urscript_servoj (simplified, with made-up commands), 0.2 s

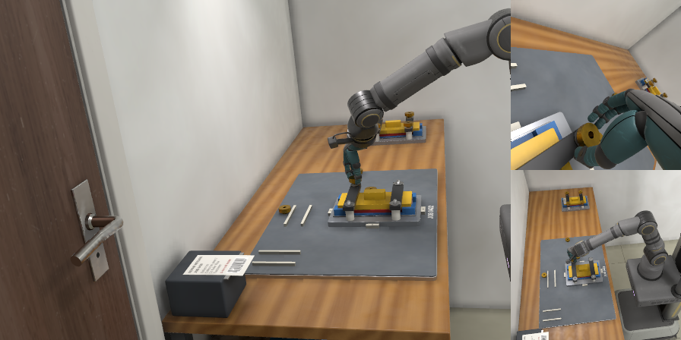R joints -9 16 -8 105 -41 54 93, 497 -75 837, -1 0 -100, 37 -93 -1, 35, tips 12 15 104, 20 63 105, 5 63 105. Torso joints 389. Base. Camera 285 1287 1338, 30 -90 -31, -95 -27 -14
servoj([-0.1649, 0.2734, -0.1372, 1.8292, -0.7173, 0.9411, 1.6289])
rq_move(144)
set_thumb([0.012, 0.015, 0.104])
set_index([0.020, 0.063, 0.105])
set_middle([0.005, 0.063, 0.105])
set_torso([0.389])
set_base([0.000, 0.000, 0.0000])

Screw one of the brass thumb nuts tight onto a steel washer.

servoj([-0.0283, 0.1233, -0.1043, 2.0221, -0.6339, 0.5218, 1.0203])
set_base([0.000, 0.000, -0.0001])
